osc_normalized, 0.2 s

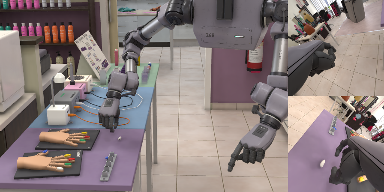R 317 -415 40, 1 1 -100, 99 13 1, 18, tips 15 23 109, 23 69 110, 5 44 74, -11 40 66, -27 37 59. L 598 212 124, 4 -12 -99, -91 41 -9, 0, tips 27 -83 88, 26 -110 121, 5 -41 64, -11 -37 59, -27 -37 55. Base. Camera 1826 457 739, -86 -41 -30, -42 91 -2

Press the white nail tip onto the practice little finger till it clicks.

[-0.004, 0.002, 0.000, 0.001, 0.000, -0.042, 0.65, -0.001, 0.014, 0.000, -0.004, -0.013, 0.000, 0.000, 0.000, 0.000, 0.000, 0.000, 0.000, 0.000, 0.000, 0.000, 0.000, 0.000, 0.000, 0.000, 0.000, 0.000, 1.00, 0.000, 0.000, 0.000, 0.000, 0.000, 0.000, 0.000, 0.000, 0.000, 0.000, 0.000, 0.000, 0.000, 0.000, 0.000, 0.000, 0.000, 0.000]
